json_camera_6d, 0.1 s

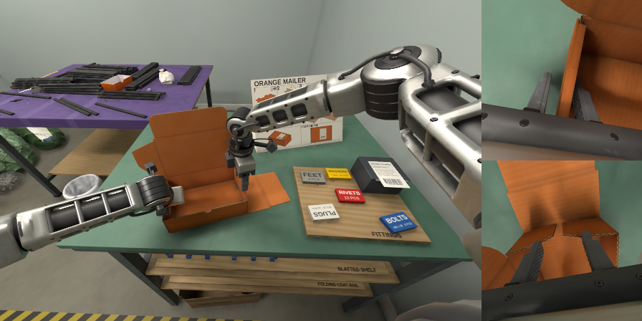R 1 61 590, 0 73 68, 29 65 -70, 55. L -237 137 599, -22 33 92, 96 -11 27, 30. Base. Head -15 43. Camera 528, 0 -74 -67
{"right": {"position": [0.001, 0.061, 0.590], "rotation": [0.958, -0.193, 0.210, 0.286, 0.654, -0.700], "gripper": 0.055}, "left": {"position": [-0.237, 0.137, 0.599], "rotation": [-0.190, -0.938, 0.289, 0.957, -0.111, 0.268], "gripper": 0.030}, "base": [0.000, 0.000, 0.000], "head": [-0.263, 0.743]}

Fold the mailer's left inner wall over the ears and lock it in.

{"right": {"position": [0.004, 0.058, 0.590], "rotation": [0.945, -0.224, 0.239, 0.328, 0.639, -0.696], "gripper": 0.056}, "left": {"position": [-0.239, 0.150, 0.613], "rotation": [-0.199, -0.946, 0.256, 0.955, -0.128, 0.268], "gripper": 0.030}, "base": [0.000, 0.000, 0.000], "head": [-0.263, 0.743]}
